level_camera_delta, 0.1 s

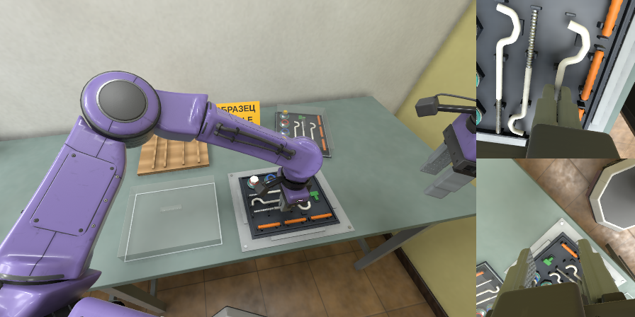R 377 323 237, 0 100 0, -41 0 -91, 50. L 135 533 298, 0 100 0, 18 0 -98, 6. Base. Camera 1433, 0 74 67, 100 0 0

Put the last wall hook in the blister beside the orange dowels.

R500500500 L500506501500500500494 B500500500
